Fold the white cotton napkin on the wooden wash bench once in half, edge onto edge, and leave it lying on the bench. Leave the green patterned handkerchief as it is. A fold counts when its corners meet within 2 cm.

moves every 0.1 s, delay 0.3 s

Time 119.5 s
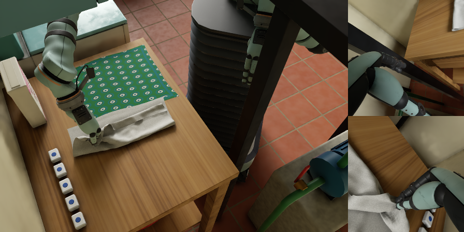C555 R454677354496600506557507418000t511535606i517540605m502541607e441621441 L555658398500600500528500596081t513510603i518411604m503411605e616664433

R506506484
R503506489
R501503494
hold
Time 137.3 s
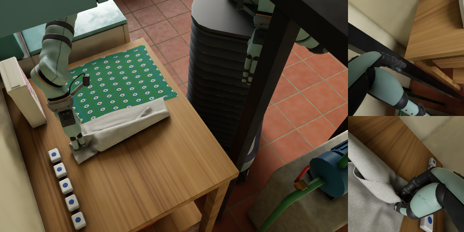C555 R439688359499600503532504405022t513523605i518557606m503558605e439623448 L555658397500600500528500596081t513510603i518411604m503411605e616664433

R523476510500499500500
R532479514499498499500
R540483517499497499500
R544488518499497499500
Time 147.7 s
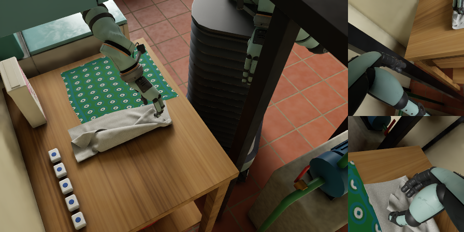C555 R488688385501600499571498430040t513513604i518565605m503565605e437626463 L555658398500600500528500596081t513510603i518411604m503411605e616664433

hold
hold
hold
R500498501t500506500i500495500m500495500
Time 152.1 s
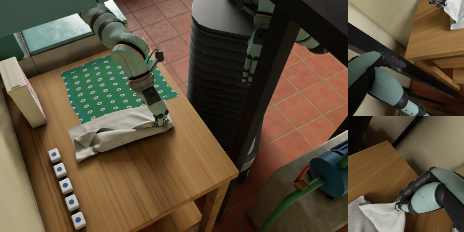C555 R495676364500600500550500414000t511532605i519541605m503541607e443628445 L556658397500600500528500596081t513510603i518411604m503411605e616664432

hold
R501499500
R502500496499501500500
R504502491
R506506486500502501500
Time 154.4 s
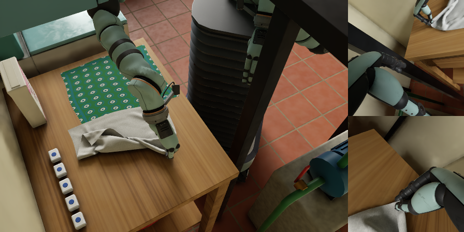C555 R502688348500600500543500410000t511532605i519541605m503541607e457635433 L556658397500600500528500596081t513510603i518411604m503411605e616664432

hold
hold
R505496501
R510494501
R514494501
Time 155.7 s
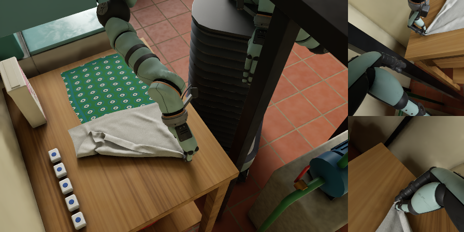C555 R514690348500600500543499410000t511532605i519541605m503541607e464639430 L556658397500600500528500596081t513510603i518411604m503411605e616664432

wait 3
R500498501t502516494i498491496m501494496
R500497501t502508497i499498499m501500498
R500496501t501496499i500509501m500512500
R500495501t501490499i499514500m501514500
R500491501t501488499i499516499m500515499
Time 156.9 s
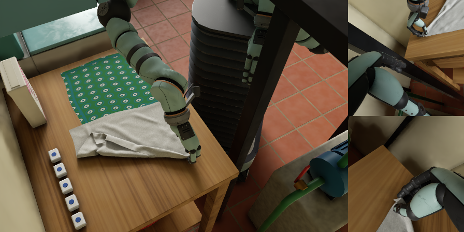C555 R514687348501600499543499410018t512524604i518555605m503555606e462638430 L556658397500600500528500596081t513510603i518411604m503411605e616664432

R463482507500501500500
R457486508
R454490509500501500500
R453494509501502501500
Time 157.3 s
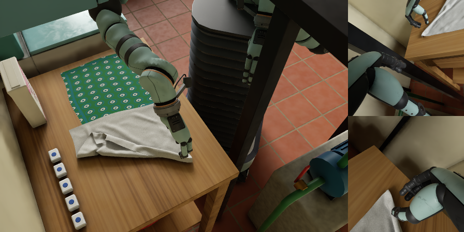C555 R504679350500600500542500409023t512521604i517557605m503557605e453632434 L556658397500600500528500596081t513510603i518411604m503411605e616664432

R453498509
R453501509500501500500
R454504509500501500500e489495517
R456507509
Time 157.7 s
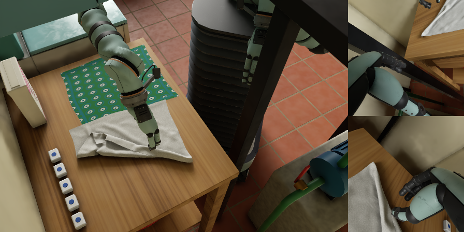C555 R483676354500600500540500409023t512521604i518557605m503557605e443626442 L556658398500600500528500596081t513510603i518411604m503411605e616664432

R460510508500501500500
R467510506500502501500
R475511505
R483509504
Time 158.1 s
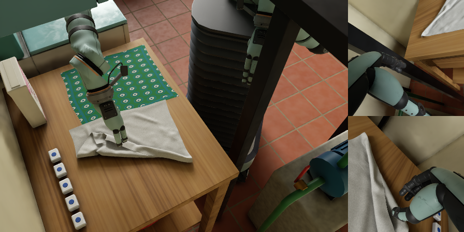C555 R463679357500600500539500408023t512521604i518557605m503557605e439624449 L555658398500600500528500596081t513510603i518411604m503411605e616664433

R489507503
R495503502
hold
hold
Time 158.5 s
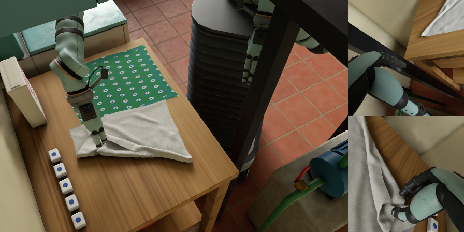C555 R453684359500600500538500408023t512521604i518557605m503557605e439625451 L555658397500600500528500596081t513510603i518411604m503411605e616664433

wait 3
R501498500
hold
hold
R502502501
R503506501
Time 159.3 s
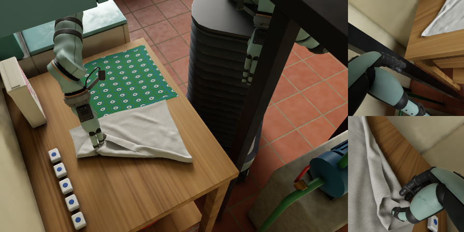C555 R452684359500600500538501408023t512521604i518557605m503557605e439625450 L555658397500600500528500596081t513510603i518411604m503411605e616664433

R503508500
R502509500
R501508501
R502505501
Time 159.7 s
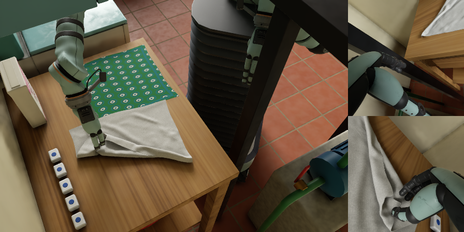C555 R452687359500600501538501408023t512521604i518557605m503557605e440626450 L555658398500600500528500596081t513510603i518411604m503411605e616664433

R502502500
hold
hold
hold
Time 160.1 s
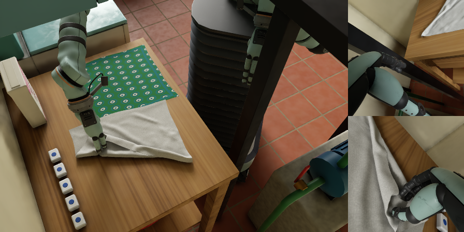C555 R452691359500600501538501408023t512521604i518557605m503557605e441628450 L555658398500600500528500596081t513510603i518411604m503411605e616664433

R500498502t500505500i500495500m500495500
R499498503
R500498503i500495500m500495500
R500498503t500504500i500495500m500495500
R500498503t500504500i500495500m500495500
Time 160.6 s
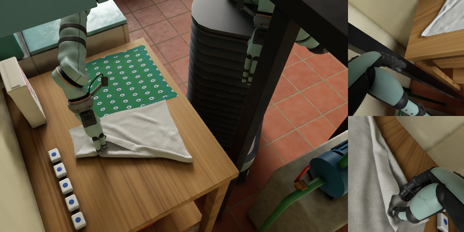C555 R452691359500600500538501407016t513525604i518553605m503554605e441628450 L555658397500600500528500596081t513510603i518411604m503411605e616664433

R500498502i500495500m500495500
R500498502t500504500i500495500m500495500
R500498503t500504500i500495500m500495500
Rt500504500i500494500m500495500
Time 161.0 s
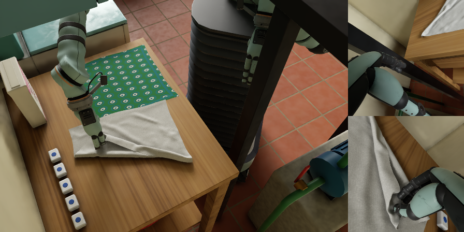C555 R452691360500600500538500407007t513529604i518548605m503548605e441628451 L555658398500600500528500596081t513510603i518411604m503411605e616664433

Rt500504500i500494499m500494500
Rt500504500i500494498m500494500
Rt500505500
Rt500506500
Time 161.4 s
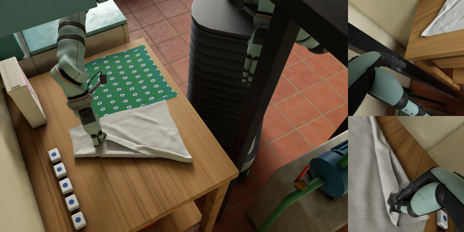C555 R451690361500600500538500408000t513532604i518543606m503543606e440628452 L555658398500600500528500596081t513510603i518411604m503411605e616664433

Rt500507499
Ri499499500m501498499
Rt501510497i499496499m501496498
Rt502514495i499492497m501494497
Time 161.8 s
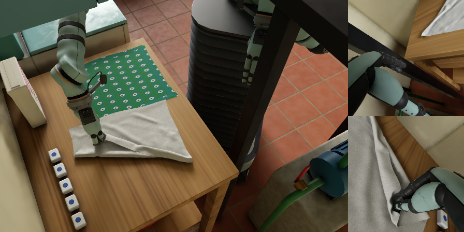C555 R451691361500600500538501408000t512534606i518541605m503540606e440628452 L555658397500600500528500596081t513510603i518411604m503411605e616664433

R501497501t502515494i499490496
R501494500
R501491499500501500500t501515494m500494496
R500489498500502500500i498492497
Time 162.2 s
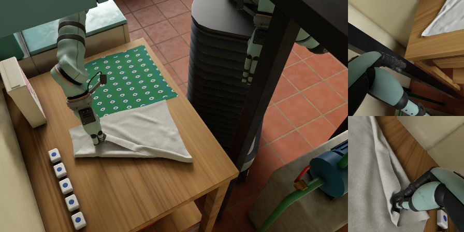C555 R451690361500600500538501408000t513536605i519541605m504540607e440627452 L555658397500600500528500596081t513510603i518411604m503411605e616664433

R500488496499502500500
R502487494499502500500
R502487494500502500500
R502489494500502500500
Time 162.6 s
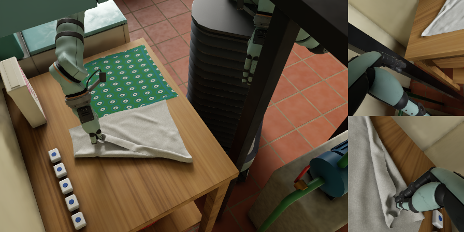C555 R451687360500600500536500407000t511536605i519540605m502539606e439626451 L555658398500600500528500596081t513510603i518411604m503411605e616664433

R502492495
hold
hold
hold
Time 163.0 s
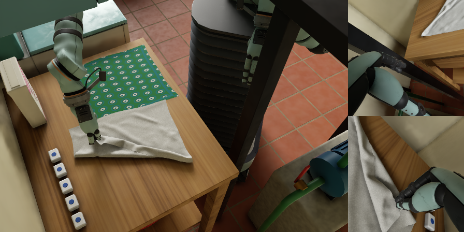C555 R451683357500600500534500406000t511536605i518540605m502539606e439624449 L555658397500600500528500596081t513510603i518411604m503411605e616664433

hold
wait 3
R500492499
R500486497500501500500
R500481494499502500500
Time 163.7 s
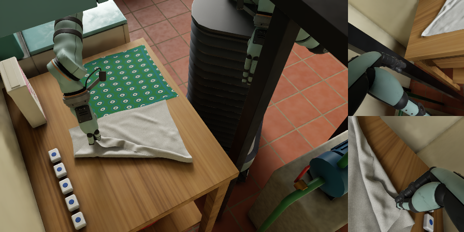C555 R451683357500600500534500406000t511536605i518540605m502539606e439624449 L555658397500600500528500596081t513510603i518411604m503411605e616664433

R500477492498502499500
R500475487497503499500
R500477482496505499500
R501481477496506499500
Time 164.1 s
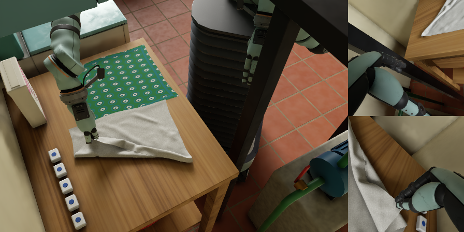C555 R451675354501600498532498405000t511536605i518540605m502539606e438621448 L555658397500600500528500596081t513510603i518411604m503411605e616664433

R502486473496506500500
R502493471496506500500
R503501471496506500500
R503507472495505500500
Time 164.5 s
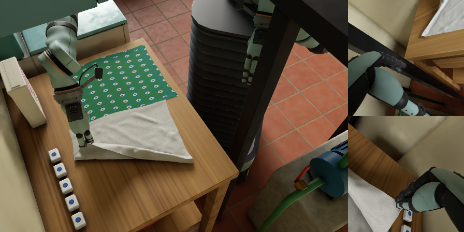C555 R451668345502600493525493403000t511536605i518540605m502539606e439620444 L555658398500600500528500596081t513510603i518411604m503411605e616664433

R502512474495505500500
R502516477495506500500
R503519480496506500500
R502520485496505500500
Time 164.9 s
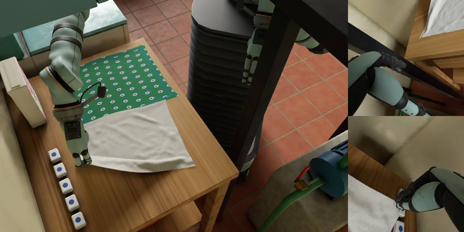C555 R452671331502599487515486402000t511536605i518540605m502539606e447622432 L555658397500600500528500596081t513510603i518411604m503411605e616664433

R502518489496504500500
R502514493497503500500
R502510496498503500500
R501505498
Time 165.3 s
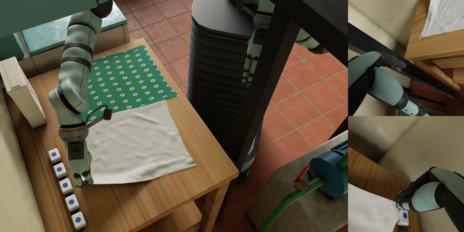C555 R452680323502598481508481402000t511536605i518540605m502540606e455626425 L556658397500600500528500596081t513510603i518411604m503411605e616664433

R501500500
hold
hold
hold
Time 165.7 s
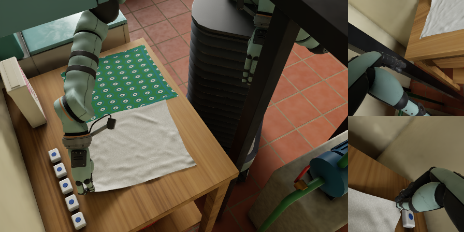C555 R452683321502598479505479402000t511536605i518540605m502540606e458627423 L556658397500600500528500596081t513510603i518411604m503411605e616664433

hold
R499493506
R497487511
R496483515
R495482520501500500500
R492481525502501500500
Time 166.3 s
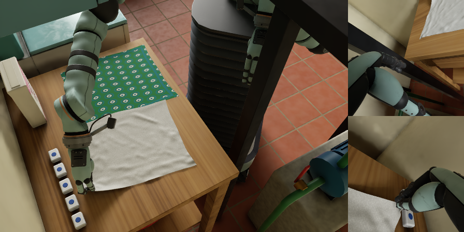C555 R452682322501598479505479402000t511536605i518540605m502540606e456627425 L556658397500600500528500596081t513510603i518411604m503411605e616664433

R490483529
R489486531501500500500
R487489532501500500500
R486494533
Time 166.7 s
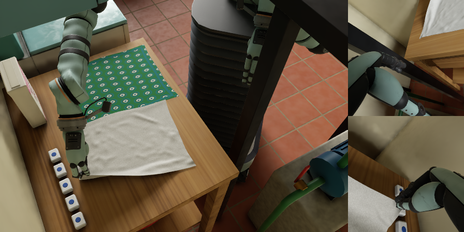C555 R448674332501598481504481402000t511536605i518540605m502540606e445626438 L556658398500600500528500596081t513510603i518411604m503411605e616664433

R486500533502500500500
R485505531
R485510530502501500500
R485516527
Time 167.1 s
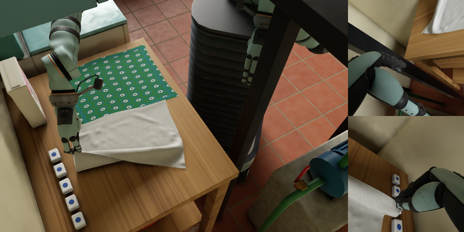C555 R442671346500598482504482402000t511536605i518540605m502540606e438623451 L555658398500600500528500596081t513510603i518411604m503411605e616664433

R486520525
R488521521501500500500
R490520517502501500500
R493518513
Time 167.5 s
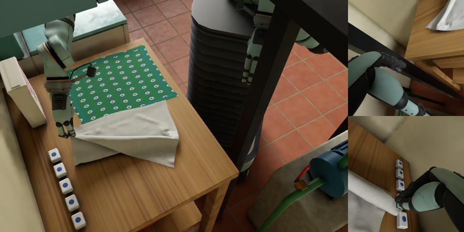C555 R435678359500599484503484401000t511536605i518540605m502540606e436623461 L555658398500600500528500596081t513510603i518411604m503411605e616664433

R494515510
R496511508
R498507506
hold
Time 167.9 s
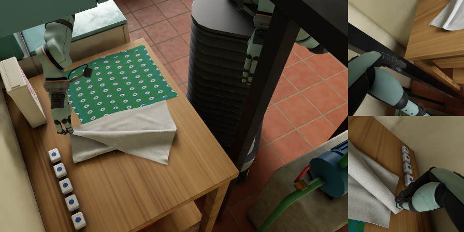C555 R430687366500599486502486401000t511536605i518540605m502540606e436625464 L555658397500600500528500596081t513510603i518411604m503411605e616664433

R501499501
hold
hold
hold
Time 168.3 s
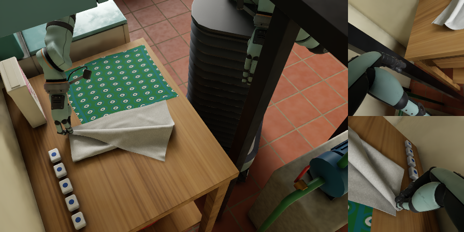C555 R429690367500599486502486401000t511536605i518540605m502540606e437626465 L555658397500600500528500596081t513510603i518411604m503411605e616664433

Rt503514495
R501497502t502508497i499498499m501499498
R501496504t502496499i500507500m501509499
R501496504t501488500i500511500m500514500
R501496504t501486500i499512500m501515500
R502495504i499511500
R503490502t500495500m501504500
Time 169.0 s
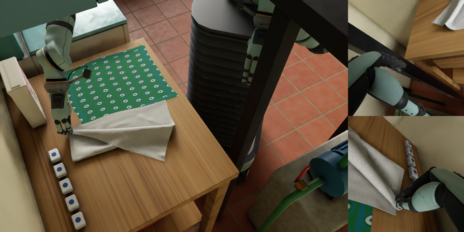C555 R429689368500599486502486401000t512535604i518543605m503544605e436625466 L555658397500600500528500596081t513510603i518411604m503411605e616664433

R505484500i500503500m500501500
R512479497
R521476494
R532477491501496500500
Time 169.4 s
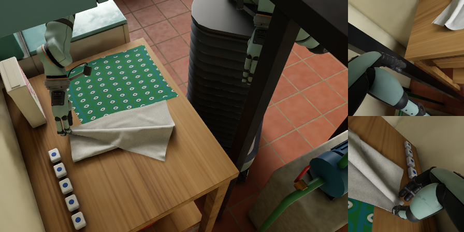C555 R430687369500599486502486401020t513523604i517555605m504556605e435623468 L555658398500600500528500596081t513510603i518411604m503411605e616664433

R541481488502492501500
R547487486503489501500
R550491485504487501500
R550496485504486501500
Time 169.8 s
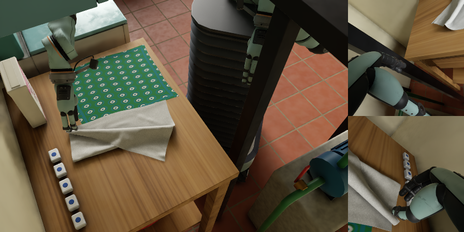C555 R438679367500599486505486401020t513523605i518556605m503556605e434622467 L555658398500600500528500596081t513510603i518411604m503411605e616664433

R550499485504485501500
R550503485503485501500
R550506486503486500500
R548509487504486500500
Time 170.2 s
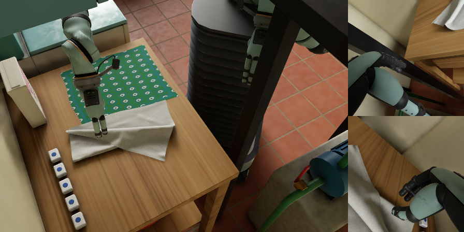C555 R459675360500600492523492403020t513523605i518556605m503556605e437624457 L555658397500600500528500596081t513510603i518411604m503411605e616664433

R543512488503487501500
R536513490502489501500
R529513492502492501500
R520511495501496500500
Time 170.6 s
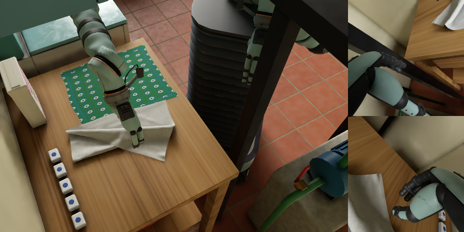C555 R483680353500600498546498411020t513523605i518556605m503556605e446628440 L556658397500600500528500596081t513510603i518411604m503411605e616664433

R513509498
R507504499
R502500500
hold
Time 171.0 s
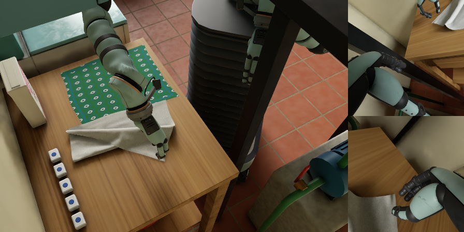C555 R494686350500600500555501416020t513523605i518556605m503556605e452632435 L556658397500600500528500596081t513510603i518411604m503411605e616664433

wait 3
R500498501
hold
R500499501
hold
hold
R501504502
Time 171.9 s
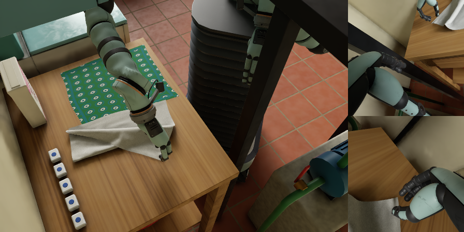C555 R495686350500600500555500416020t513523605i518556605m503556605e452632435 L556658397500600500528500596081t513510603i518411604m503411605e616664433

R501509502
R502510502
R501508502
R500504501
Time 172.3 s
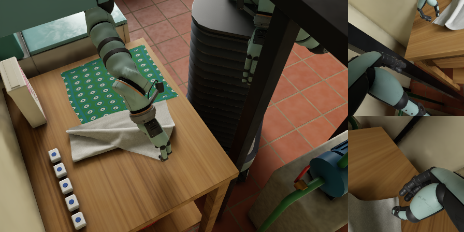C555 R495688350500600500555500416020t513523605i518556605m503556605e453633435 L556658397500600500528500596081t513510603i518411604m503411605e616664433

hold
hold
Rt500504500i500498500m500498500
R500499502t500506500i500496500m500495500
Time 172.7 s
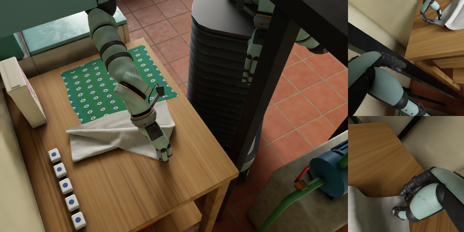C555 R495691351500600500555500416020t513523605i518556605m503556605e454634435 L556658397500600500528500596081t513510603i518411604m503411605e616664433

R499500503i500496500
R499501503t500505500i500496500m500495500
R499501503t500505500i500496500m500495500
R499501503t500505500i500495500m500495500
R499501503t500505500i500495500m500495500
